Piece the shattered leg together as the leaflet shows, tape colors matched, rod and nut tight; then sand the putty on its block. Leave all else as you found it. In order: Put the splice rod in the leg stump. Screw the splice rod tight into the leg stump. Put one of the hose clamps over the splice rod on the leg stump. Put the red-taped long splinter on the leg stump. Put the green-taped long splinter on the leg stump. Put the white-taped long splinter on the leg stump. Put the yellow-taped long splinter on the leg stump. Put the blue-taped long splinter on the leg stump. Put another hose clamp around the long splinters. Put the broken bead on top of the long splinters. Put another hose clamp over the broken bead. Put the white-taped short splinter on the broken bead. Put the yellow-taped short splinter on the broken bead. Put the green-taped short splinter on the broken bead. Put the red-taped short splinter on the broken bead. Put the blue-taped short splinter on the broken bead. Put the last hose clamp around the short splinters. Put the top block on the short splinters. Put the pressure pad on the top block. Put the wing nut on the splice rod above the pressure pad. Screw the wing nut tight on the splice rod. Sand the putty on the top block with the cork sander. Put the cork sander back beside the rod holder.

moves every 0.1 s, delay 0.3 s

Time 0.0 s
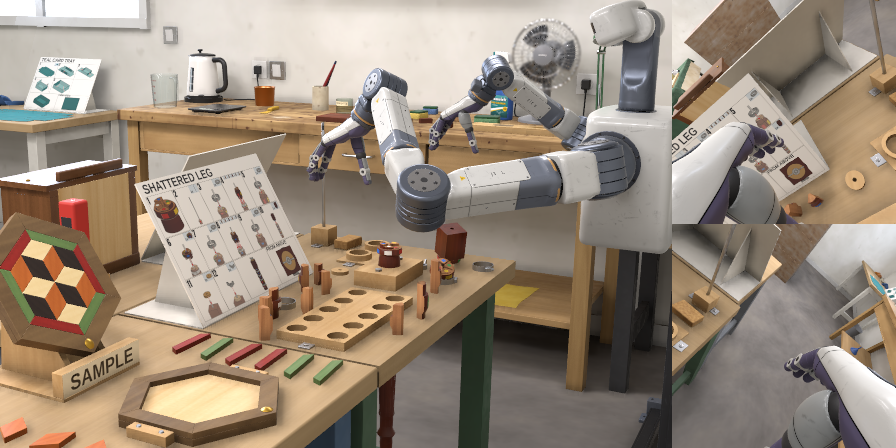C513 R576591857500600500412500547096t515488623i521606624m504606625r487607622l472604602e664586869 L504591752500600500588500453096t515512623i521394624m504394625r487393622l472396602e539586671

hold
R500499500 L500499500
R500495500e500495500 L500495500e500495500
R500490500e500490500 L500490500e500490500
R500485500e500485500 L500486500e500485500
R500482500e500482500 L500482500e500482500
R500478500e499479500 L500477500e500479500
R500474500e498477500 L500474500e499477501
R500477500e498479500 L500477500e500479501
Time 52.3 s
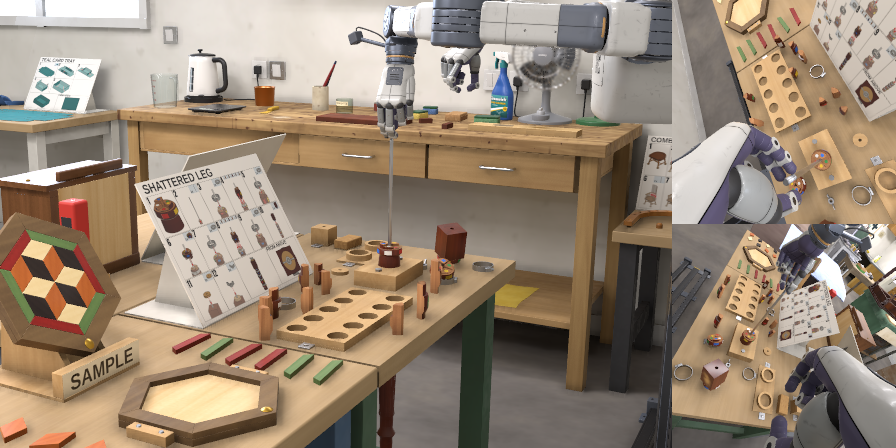C513 R577553823500600500428500431016t517525606i517569608m507543574r490540566l478539560e669511870 L530565754513590542528456585016t515469625i524438626m506438626r490460566l479461559e554507677

Lt500494499i500501499m500506499
Lt500498499i499503499m500501499
Lt500494498i499505499m500501499r500500499l500500499
Lt500492497i499507498m500502498r500500497l501500497
L499500500500507500500
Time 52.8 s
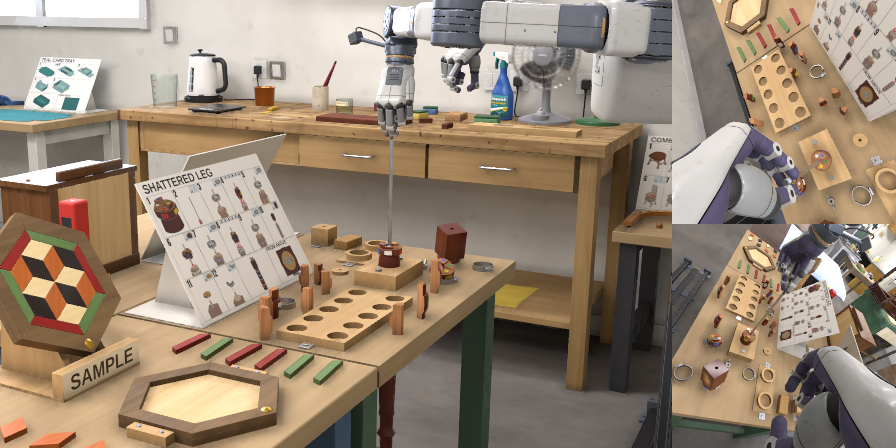C513 R577553823500600500428500431016t517525606i517569608m507543574r490540566l478539560e669511870 L530565754513590542528456585001t515461625i524444626m506447625r490460566l479461559e554507677

L499500500500519500500r500500497l501499497
L498500501500533500500t501493498r500500497l500500497
L497500501500546500500r500500497l500500498e500497493
L497500502500554500500r500500497l500500498
L498500503500557500500
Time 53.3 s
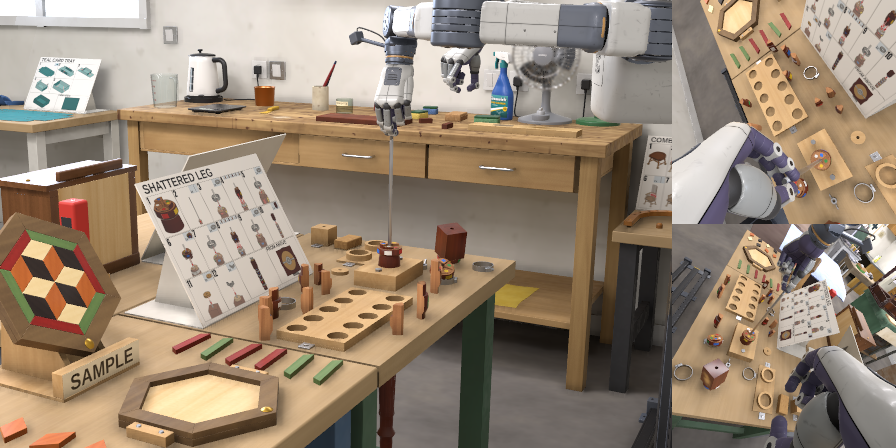C513 R577553823500600500428500431016t517525606i517569608m507543574r490540566l478539560e669511870 L530565754518590540538456582000t515460624i524448625m506447624r490460563l479461556e554507677

L498500504500557500500t501492498i498504499m499503499r500499498l500499498e500498496
L498500504500557500500t501491497r500499498
L499500504500557500500t501490496i498505498m500504498
L501500504500557500500r499499498l500499499
L501500504501557500500i499505498e500505500
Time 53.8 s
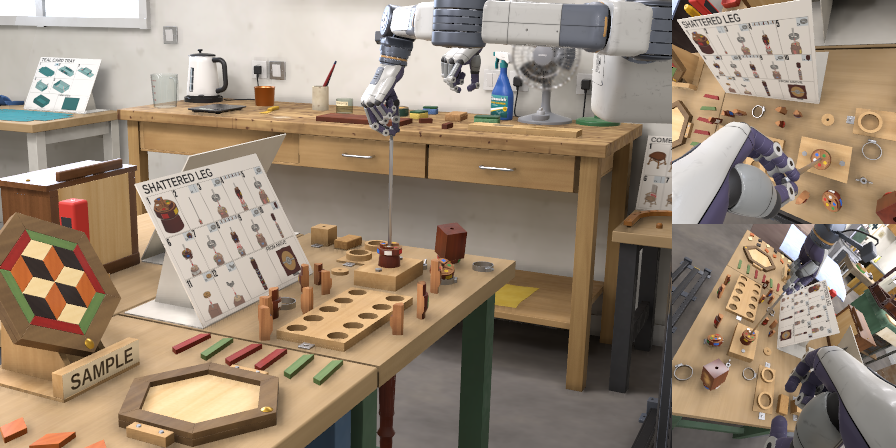C513 R577553823500600500428500431016t517525606i517569608m507543574r490540566l478539560e669511870 L530565754543590509588456519000t515459624i524448625m506447624r491460559l479460553e554506674

L502500504501558500500r499499499l500499499e500504502
L502500504500557500500e500506506
L503499504500556500500r500498499e500507507
L504499503500557499500e500506509
L504500502500558499500e500504510
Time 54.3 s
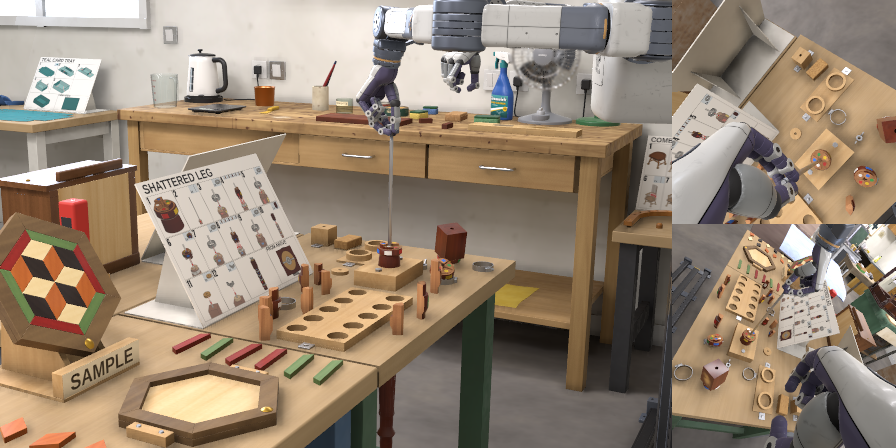C513 R577553823500600500428500431016t517525606i517569608m507543574r490540566l478539560e669511870 L530565754530590468562456435000t516459624i523448625m506448624r490458556l478459551e554509674

L504499502500557500500
L505499501500557500500
L505499500500558499500
L504499500499558499500e501500510
L504499499499558500500e501499508
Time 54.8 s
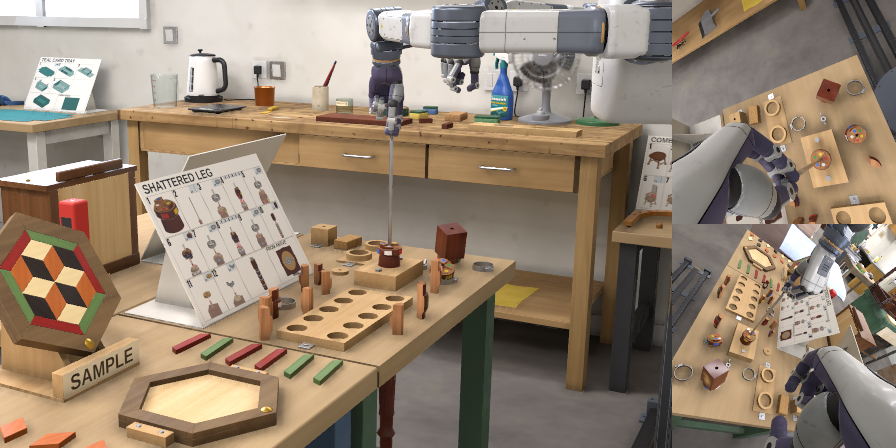C513 R577553823500600500428500431016t517525606i517569608m507543574r490540566l478539560e669511870 L530565754489590458478456413000t516459624i524449625m506449624r490457556l478458551e554512678

L504499498499558500500e500498508
L504500498499557499500e501498504
L503499498499558499500e501497502
L502499497499557499500
L501500497499558500500
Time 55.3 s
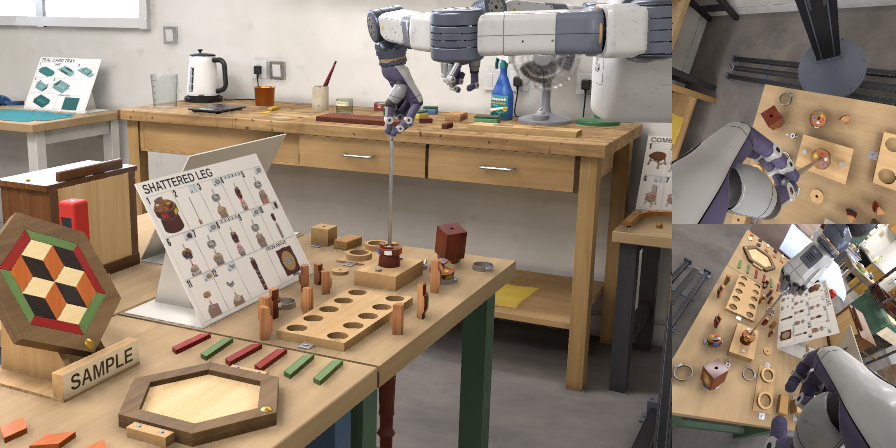C513 R577553823500600500428500431016t517525606i517569608m507543574r490540566l478539560e669511870 L530565754457590488414456474000t516459624i524449625m506449624r490457556l478458551e554513682

L501499497499551500500
L501499498499538500500e499494498
L501499499499524500500
L502499499
hold
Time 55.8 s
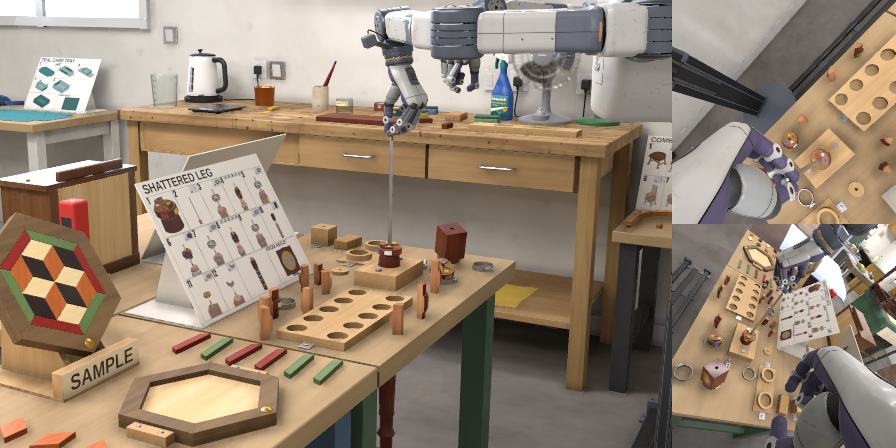C513 R577553823500600500428500431016t517525606i517569608m507543574r490540566l478539560e669510870 L530565754467590529432456558000t516459623i524449625m506449624r490457556l478458551e554512682

L502499499500500500500
hold
Lt500491497m500503499
Lt499495498i499501499m499500500r500501502l500501501
Lt499503500i500495500m500494501r500501503l500501503
Lt499509501i501490501m500490501r500502508l501502507
Lt499510501i501491500m501490501r500501505
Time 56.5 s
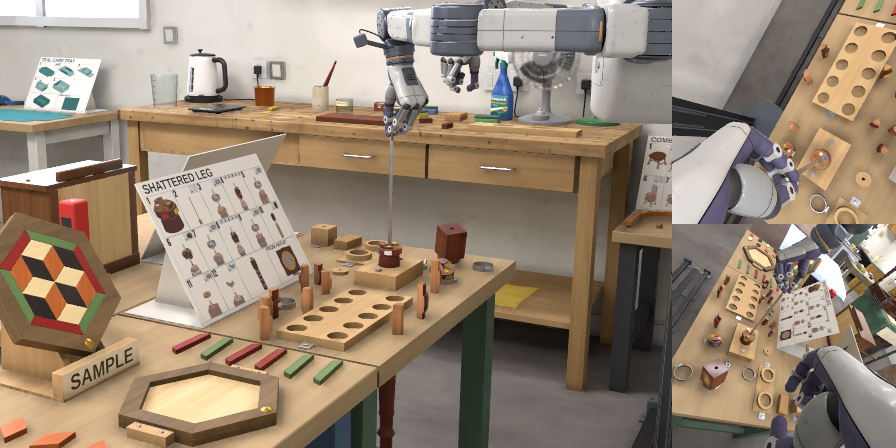C513 R577553823500600500428500431016t517525606i517569608m507543574r490540566l478539560e669511870 L530565754474590536446456572000t516459623i524448625m506448624r490457556l478459551e554511681

Li500492500m500492501
Lt500503500i499497500m500498501r500500502l500500502
Li499500500l500500502
L500501500499498500500i500501500m500501500r500500502
L501500500500488500500
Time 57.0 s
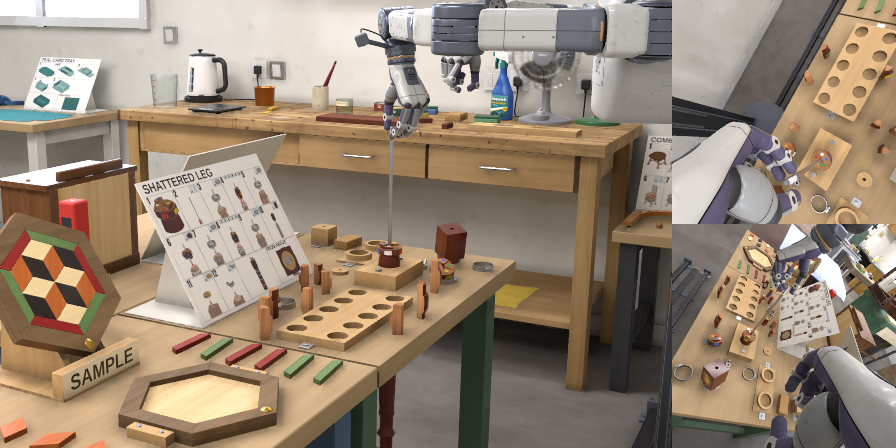C513 R577553823500600500428500431016t517525606i517569608m507543574r490540566l478539560e669511870 L530565754473590535446456571017t515469624i524437625m506437625r490459563l479461558e554511681

L502500501500475500500r500501501
L501500502500459500500t500499500r500501501
L501500504500449500500e500502505
L501500504500444500500e500500503
L501500504500443500500
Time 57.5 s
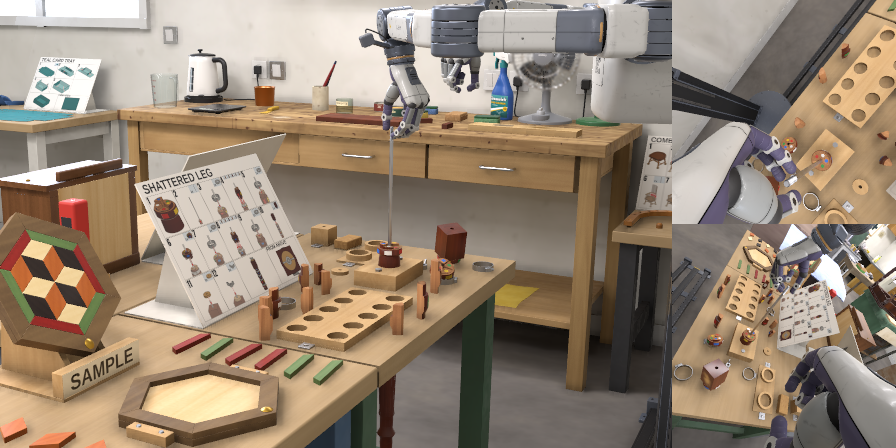C513 R577553823500600500428500431016t517525606i517569608m507543574r490540566l478539560e669511870 L530565754466590527430456556016t515469624i524438625m506438625r490459565l478461560e554511681

L500500503501443500500
L499501503501443500500
L498500503500443500500e500499493
L498500503500443500500
L497499502500443500500
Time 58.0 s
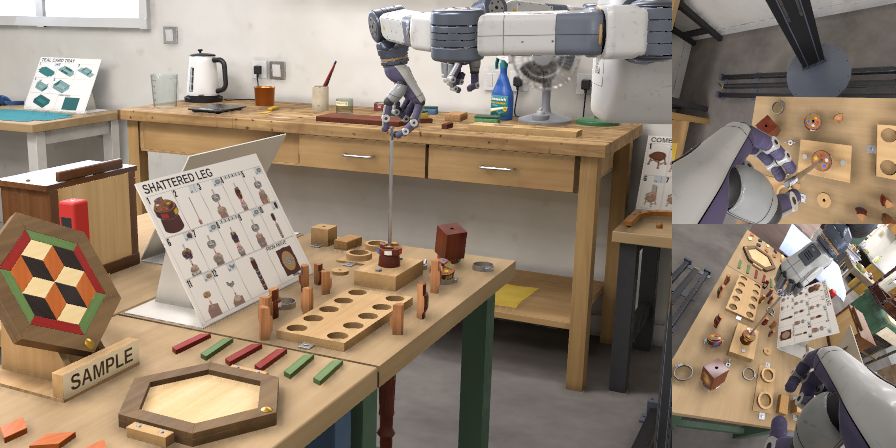C513 R577553823500600500428500431016t517525606i517569608m507543574r490540566l478539560e669511870 L530565755459590486415456471016t515468624i524438625m506438625r490460566l478461560e555513682

L497500501500444500500e499495491
L497500501500443501500
L497500500500443501500
L497500499501442500500
L497500499501442500500e500491490
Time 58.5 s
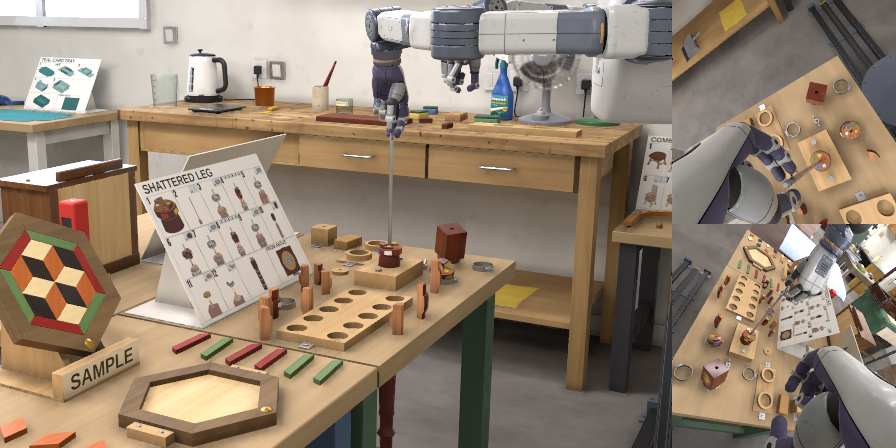C513 R577553823500600500428500431016t517525606i517569608m507543574r490540566l478539560e669511870 L530565755491590457480456413016t515468624i524438625m506438625r490460566l478461560e554512679

L497500498500442500500
L497500498500443500500
L498500497500443500500
L498500497500444500500e500495499
L499500497500443500500
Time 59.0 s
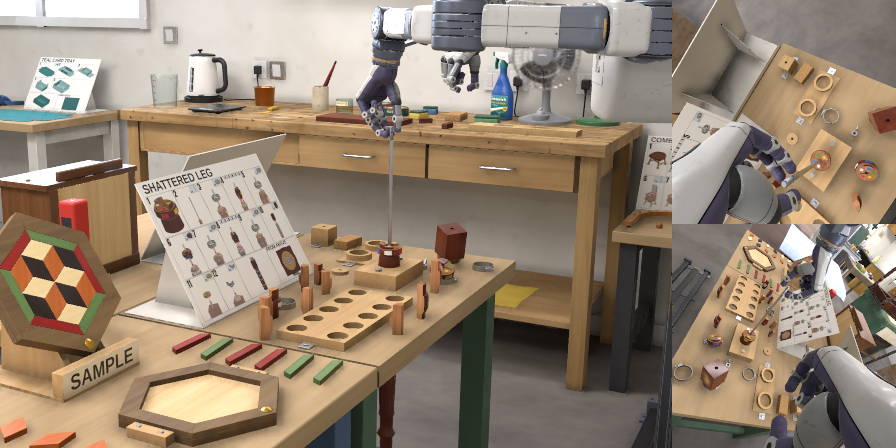C513 R577553823500600500428500431016t517525606i517569608m507543574r490540566l478539560e669511870 L530565754532590470565456438016t515468624i524438625m506438625r490460566l478461560e554508674

L500500497500443500500e500494504
L501500497499443500500
L501500497499443500500
L502499497500443500500
L503500498500445500500e500502508
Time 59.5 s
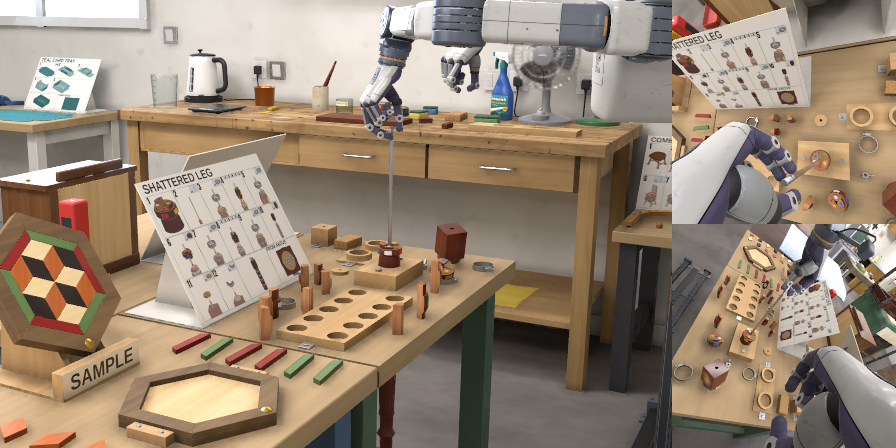C513 R577553823500600500428500431016t517525606i517569608m507543574r490540566l478539560e669511870 L530565754542590511587456522016t515468624i524438625m506438625r490460566l478461560e554506674

L503500498500455500500
L501500499500468500500
L500500500500483500500
hold
hold
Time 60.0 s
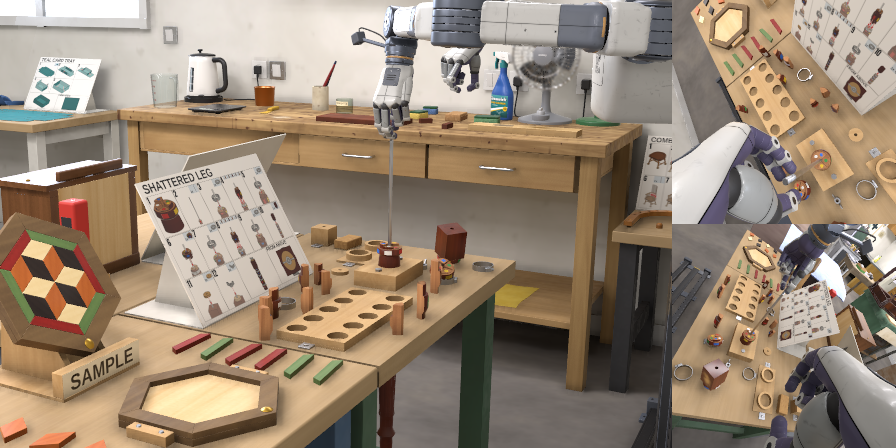C513 R577553823500600500428500431016t517525606i517569608m507543574r490540566l478539560e669511870 L530565754517590540536456582016t515468624i524438625m506438625r490460566l478461560e554507677

hold
Lt500496500i500504500m500505500
hold
Lt500496500i500505500m500505500
Lt500496500i500505500m500505500
Lt500496500i500505500m500505500
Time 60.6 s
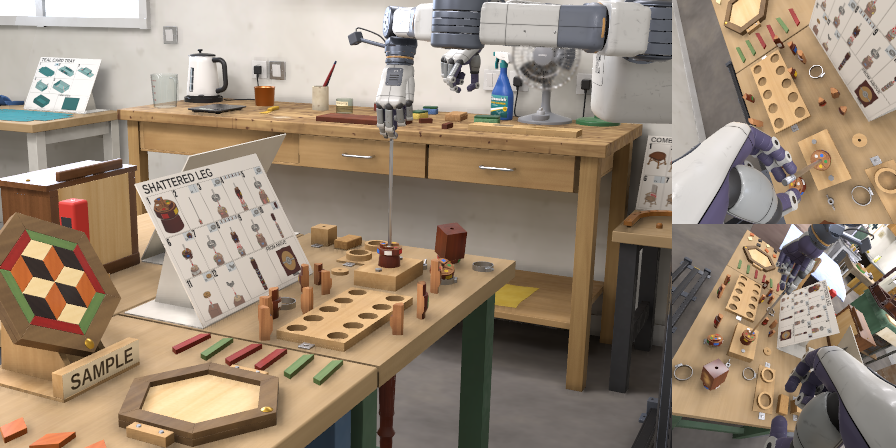C513 R577553823500600500428500431016t517525606i517569608m507543574r490540566l478539560e669511870 L530565754513590542528456585011t515466624i524440625m506440626r490460566l478461560e554508677

Lt499496500i500505500m500506500
Lt499499500i500504500m500503499
Lt500496498i499502499m500502498l500500499
Lt501492497i498503498m500504497r500500497l501500497
Lt501489496i498504497m500505497
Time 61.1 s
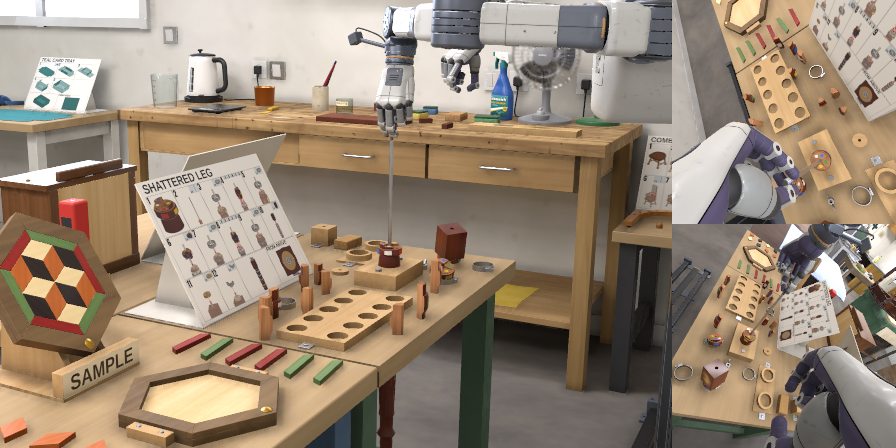C513 R577553823500600500428500431016t517525606i517569608m507543574r490540566l478539560e669511870 L530565754513590542528456585001t515462625i524446626m506446626r490460566l478461560e554508677

L500500500500506500500r500500497l501499497
L499500500500518500500t500494498i499503499m499504498r500500497l501500498e500497497
L498500500500533500500l500500498
L498500501500546500500r500500497l500500498
L498500502500554500500m500503499l500500498e500496493
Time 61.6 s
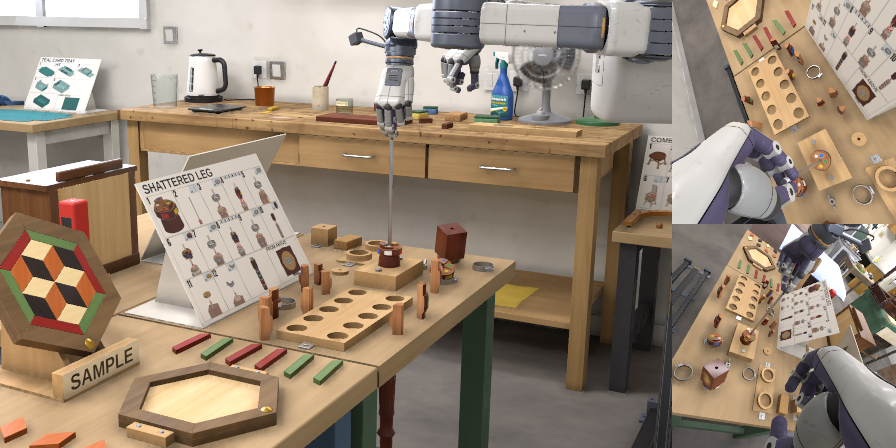C513 R577553823500600500428500431016t517525606i517569608m507543574r490540566l478539560e669511870 L530565754516590541534456583000t515460624i523446625m507447625r490460563l479460556e554508677

L498500503500556500500t500494498i499504499r500499497l500499498
L498500503500557500500t500493498i499505499m500503499l500499498
L499500504500558500500t501491497i499505498m500504498r500499498l500499498
L500500504500558500500i499505498r500499498e500502498
L500500504500558500500t500491497l500499499e500501500
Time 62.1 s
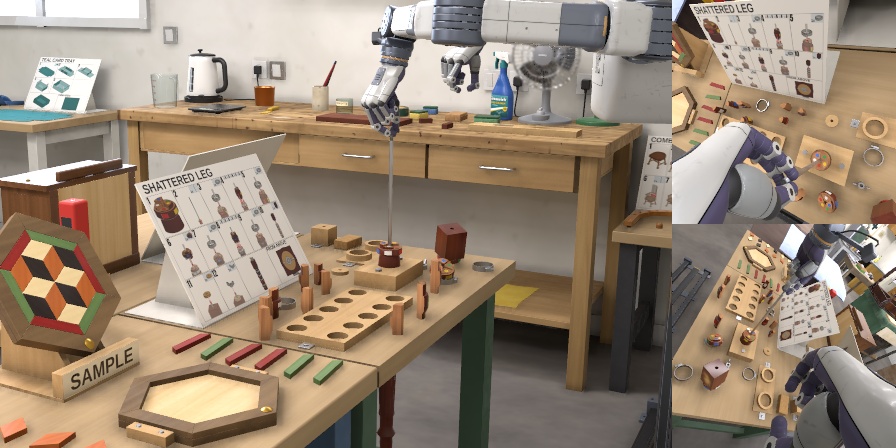C513 R577553823500600500428500431016t517525606i517569608m507543574r490540566l478539560e669511870 L530565754542590514585456529000t515460624i523446625m506448625r490460558l479460553e554506675

L501500504500556500500r499499499e500502502
L502500504500557500500r499498499
L502500504501557500500
L503500503501558499500
L504499503500558499500
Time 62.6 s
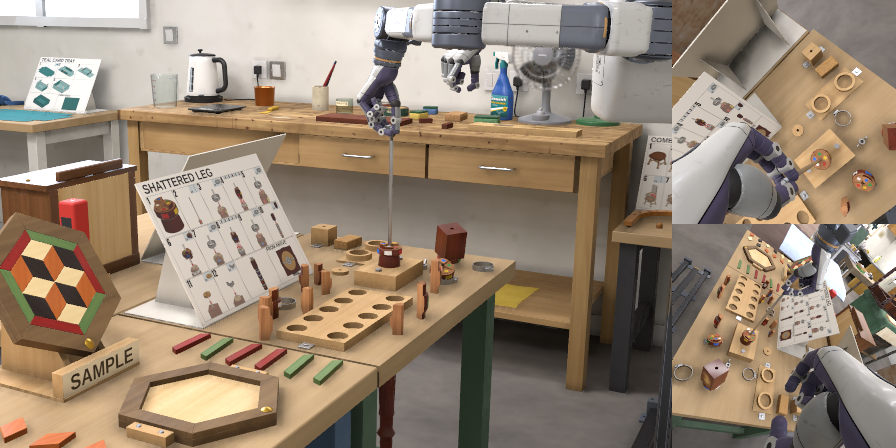C513 R577553823500600500428500431016t517525606i517569608m507543574r490540566l478539560e669511870 L530565754533590471569456442000t516459624i523447625m506449624r490458556l478458551e554508674

L504500502500558500500e500505510
L504500502500557500500e501502508
L505499501500558500500e500502511
L505500500500557499500e500503511
L504500500500557499500e500502511
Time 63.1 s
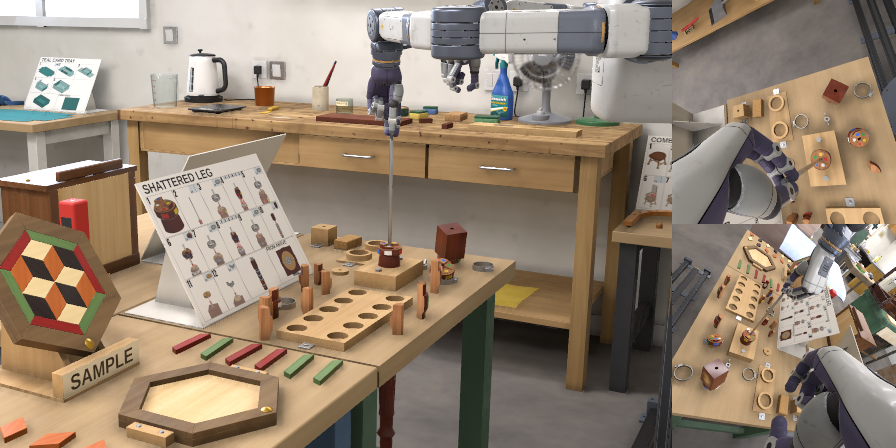C513 R577553823500600500428500431016t517525606i517569608m507543574r490540566l478539560e669511870 L530566754493590457486456411000t516460624i523447625m506449624r490457556l478458551e554512677

L504499499499558499500e501501509
L504499499499558500500e501500507
L503500498499558500500e501499504
L503500498499558500500
L502499498499557499500
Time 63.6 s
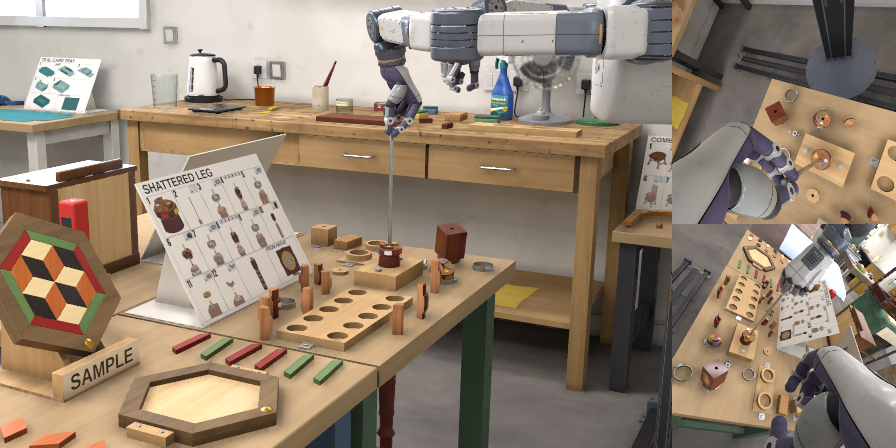C513 R576553823500600500428500431016t517525606i517569608m507543574r490540566l478539560e669511870 L530565754459590483417456465000t516460624i523447625m506449624r490457556l478458551e554513681

L501500498499557499500e500496500
L501500498499551500500
L501499498499539500500
L501499499499524500500
L502500499499511500500
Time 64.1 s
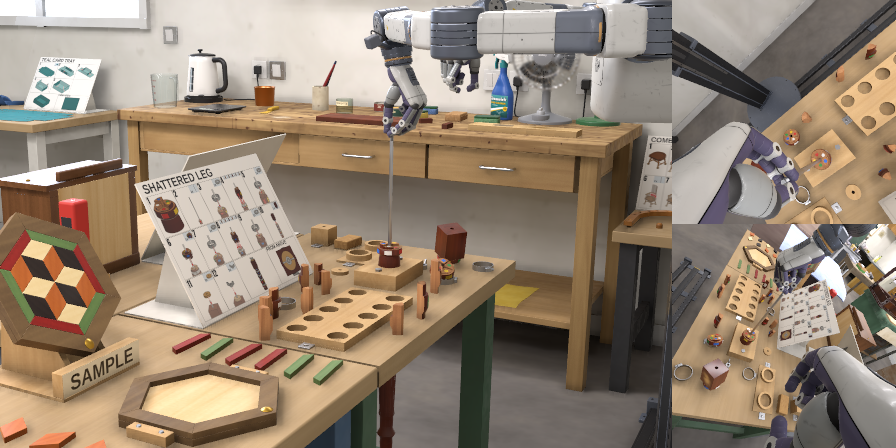C513 R577553823500600500428500431016t517525606i517569608m507543574r490540566l478539560e669511870 L530566754464590526427456552000t516459624i523447625m506449624r490457556l478458551e554512682

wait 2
Lt500491497
Lt500495498i500501499m500499499r500501502l500500501
Lt499503500i500495500m500493501r500501504l501502505
Lt498509500i501491500m501489501r500502508
Lt498509501i501491501m501489502r500501505l501502506
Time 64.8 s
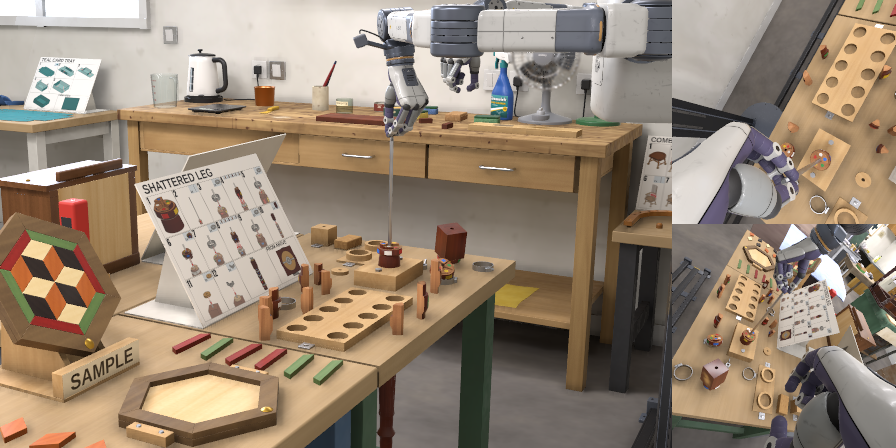C513 R577553823500600500428500431016t517525606i517569608m507543574r490540566l478539560e669511870 L530566754473590535446456572000t516459624i523447625m506449624r490457556l478458551e554511681

Lt499507501i500493501
L500500500500497500500t500503500i499498500m500498500r500500502
L500500501500487500500r500500502l500500502
L501500502500474500500t500499500i500501500r500500502e500499503
L502500502500460500500
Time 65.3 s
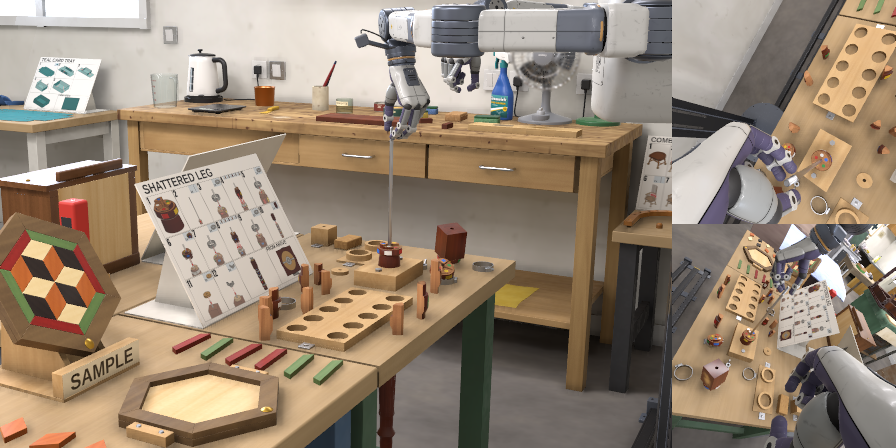C513 R577553823500600500428500431016t517525606i517569608m507543574r490540566l478539560e669511870 L531566754473590535446456572017t515469624i524437626m507437626r490459563l479461558e554511681

L502499502500450500500r500501501
L501500503501445500500
L500501503500443500500e500502500
L500500504500443500500
L499499504500443500500
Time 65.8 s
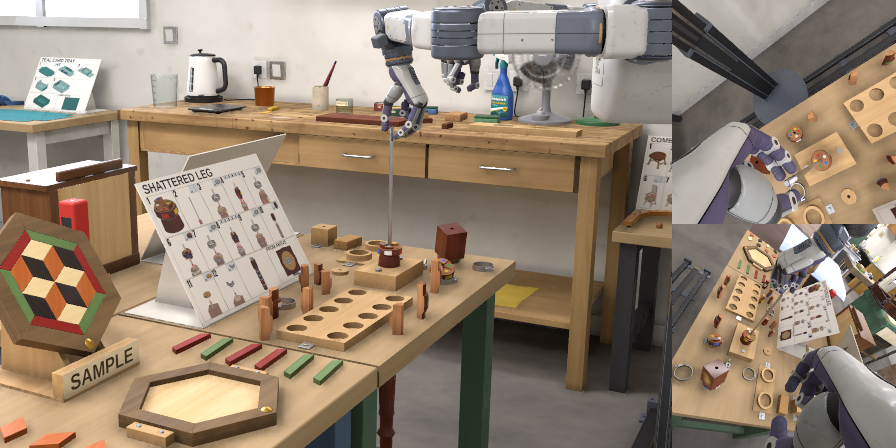C513 R577553823500600500428500431016t517525606i517569608m507543574r490540566l478539560e669511870 L530565754457590508412456517015t515468624i524438625m507437625r490460566l478461560e555513683

L499500503501443500500e499499493
L498500502501443500500
L497500502500443500500
L497500502500443500500
L497500501500444501500e499493491
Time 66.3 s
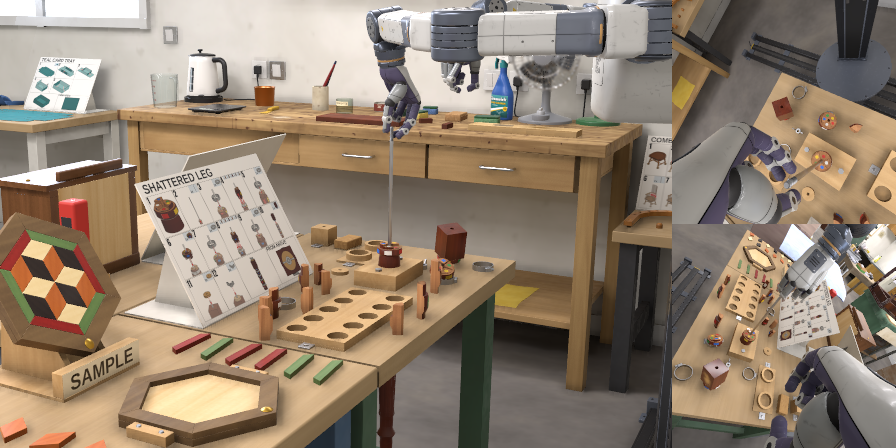C513 R577553823500600500428500431016t517525606i517569608m507543574r490540566l478539560e669511870 L530566755468590471433456440015t515468624i524438625m507437625r490460566l479461560e554513681

L496500500500443501500
L496500499500443500500
L497500499501442500500
L497500498500443500500e500492493
L498500498500443500500
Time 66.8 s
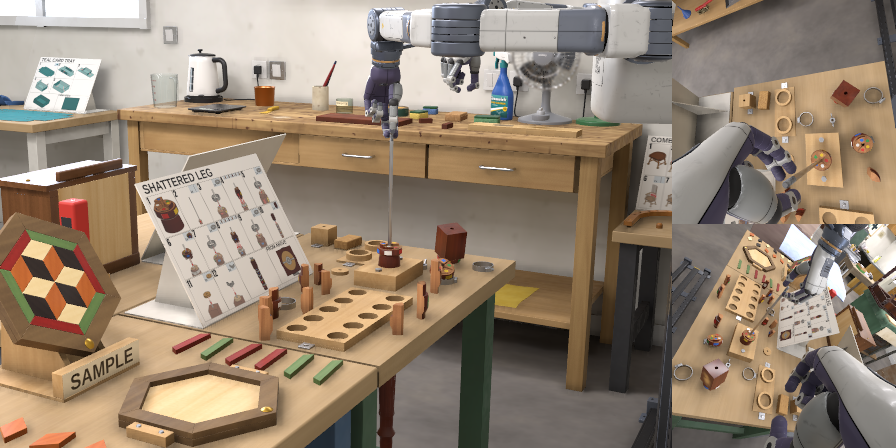C513 R577553823500600500428500431016t517525606i517569608m507543574r490540566l478539560e669511870 L530566755508590457517456412015t515468624i524438625m507437625r490460566l479461560e554511677

L498500498500444500500
L498500497500443500500e500494499
L499500496500443500500
L500500496500443500500
L501500496499443500500e500497506
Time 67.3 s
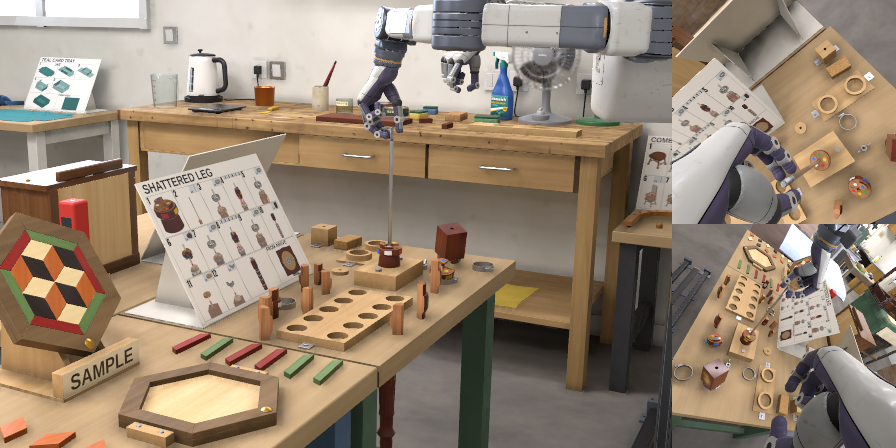C513 R577553823500600500428500431016t517525606i517569608m507543574r490540566l478539560e669511870 L530566755541590485584456468015t515468624i524438625m507437625r490460566l479461560e554508674

L502500497499443500500e500497508
L502500498500443500500
L503500499500445500500e500501509
L502500498499456500500
L501500499499469500500
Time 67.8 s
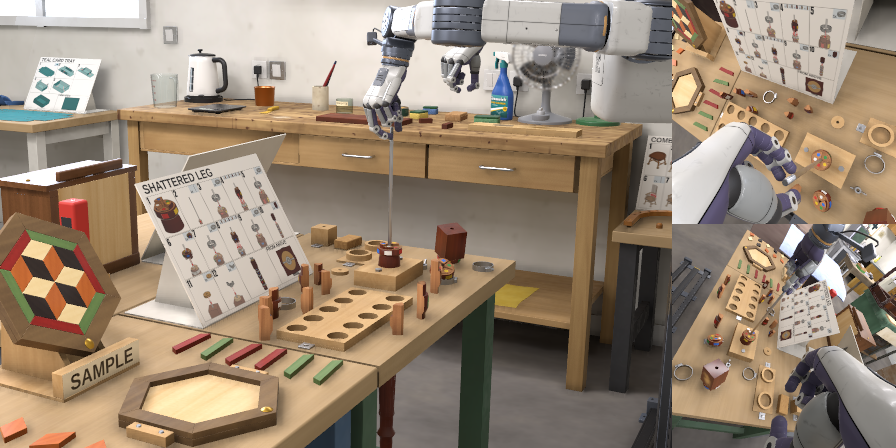C513 R577553823500600500428500431016t517525606i517569608m507543574r490540566l478539560e669511870 L530566754534590527570456556015t515468624i524438625m507437625r490460566l479461560e554506675

L500500500500484500500
L500500500500494500500
hold
hold
hold
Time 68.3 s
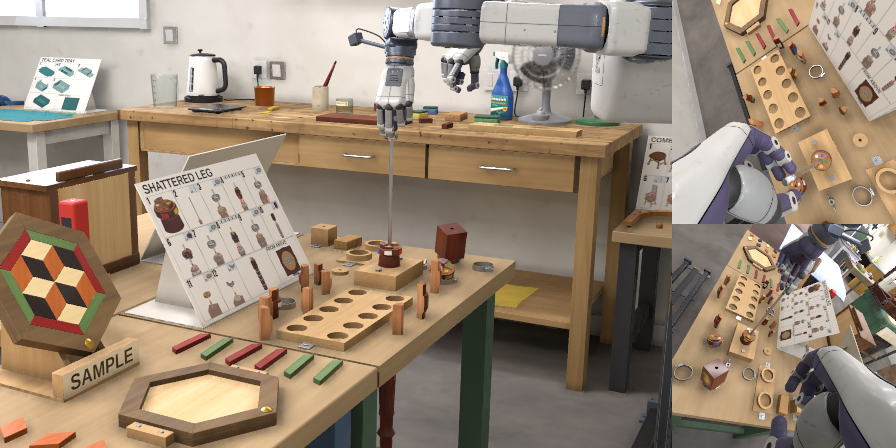C513 R577553823500600500428500431016t517525606i517569608m507543574r490540566l478539560e669511870 L530566754513590541528456586015t515468624i524438625m507437625r490460566l479461560e554507678

Lt500495500i500505500m500505500
hold
Lt500495500i500506500m500505500
Lt500495500i500506500m500505500
Lt500496500i500506500m500505500
Lt500499500i500501500m500505500
Lt500497499i499503499m500501499
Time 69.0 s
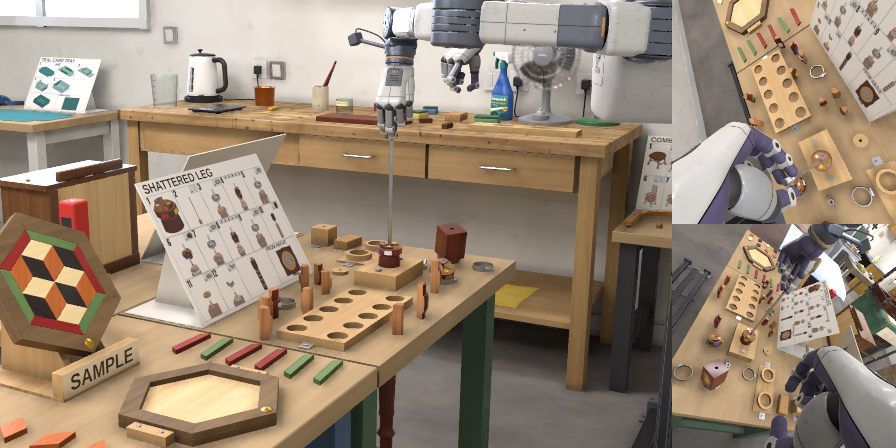C513 R577553823500600500428500431016t517525606i517569608m507543574r490540566l478539560e669511870 L530565754513590541528457586006t515463624i524443626m507442625r490460566l479461560e554507678

Lt501493497i499504498m499502498r500500499l500500499
Lt501491497i499506498m499503498r500500497l501500497
hold
L500500500500507500500r500500497l501499497
L499500500500519500500r500500497l501500497
L498500500500533500500l500500498
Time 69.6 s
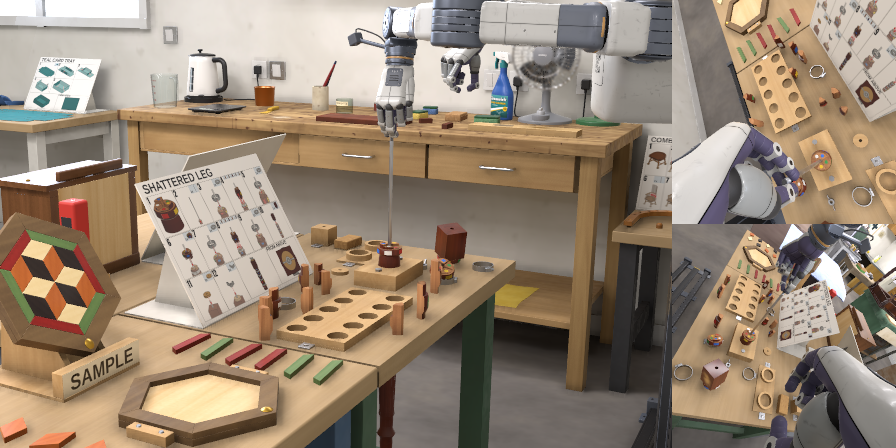C513 R577553823500600500428500431016t517525606i517569608m507543574r490540566l478539560e669511870 L530565754513590541528457586000t515460624i524447625m506446625r490460565l479461559e554507678

L497500501500546499500r500500497l500500498e500496494
L497500502500554499500t500493498m500502499l500500498
L497500502501556500500t500492498i499503499r500499497l500499498
L498500502501557500500t500491497m500503499l500499498e500500492
L498500503501557500500i499503499
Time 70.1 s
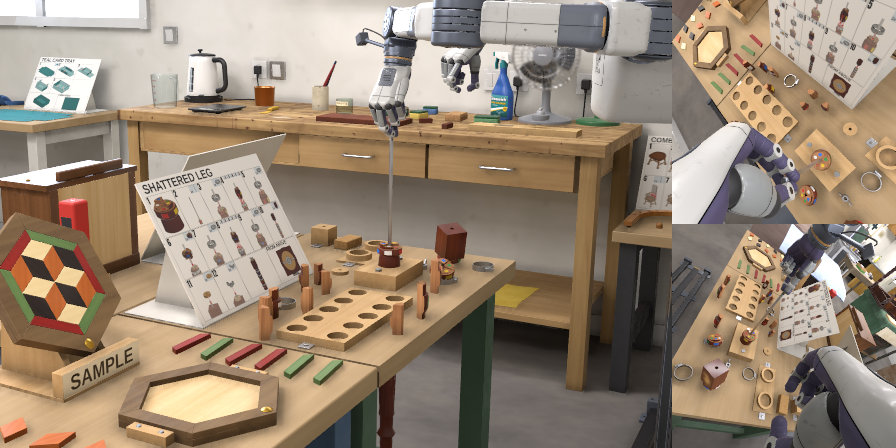C513 R577553823500600500428500431016t517525606i517569608m507543574r490540566l478539560e669511870 L530566755530590532561456566000t516459624i524449625m506448624r490460560l479461555e554507676

L498500504500557501500t500491497i499504499r500499499l500499499
L499500504500557501500m500503498l500499499e500502500
L500500504501557500500e500504500
L501500504501558499500t500490496m500503498r500499499e500507502
L501500504501557500500e500508504
